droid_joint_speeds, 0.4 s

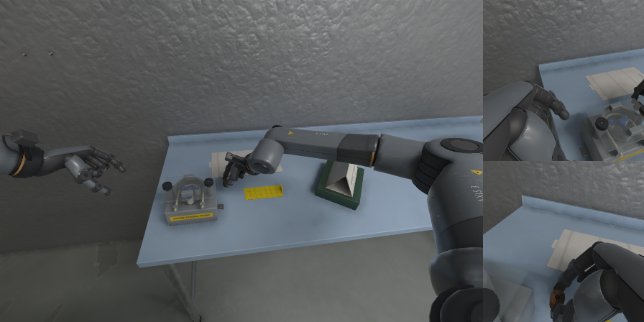R joints 68 66 -74 97 -113 40 -104, 615 -93 924, 3 48 -88, 98 -17 -7, 4, tips 16 32 123, 25 61 125, 6 44 67, -13 41 59. L joints 28 75 -16 100 -80 63 -154, 548 205 1068, -14 -55 -82, -99 12 9, 39, tips 17 -9 124, 27 -83 125, 6 -44 75, -13 -40 67. Torso joints 641. Base. Head -14 39. Camera 133 -21 1407, 75 -19 -63, -25 -97 0

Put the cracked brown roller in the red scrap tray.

[0.07, 0.37, 0.13, -0.01, 0.36, 0.13, -0.21, 1.00, 0.002, -0.004, 0.001, 0.000, 0.005, 0.004, 0.000, 0.003, -0.005, 0.000, 0.000, 0.000, 0.00, 0.00, 0.00, 0.00, 0.00, 0.00, 0.00, 0.60, 0.000, 0.000, 0.000, 0.000, 0.000, 0.000, 0.000, 0.000, 0.000, 0.000, 0.000, 0.000, -0.001, 0.000, 0.000, 0.000, 0.00, 0.00]
